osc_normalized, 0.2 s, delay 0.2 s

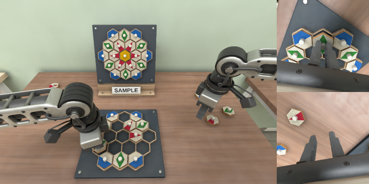R 384 -264 95, 0 0 -100, -68 73 0, 29. L 322 104 61, 0 0 -100, 97 23 0, 10. Base. Camera 121 -8 482, 71 -7 -70, -9 -100 0

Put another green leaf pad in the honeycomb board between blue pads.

[-0.002, -0.016, 0.006, 0.000, 0.000, 0.000, 0.48, 0.000, 0.000, 0.000, 0.000, 0.000, 0.000, 1.00, 0.000, 0.000, 0.000]
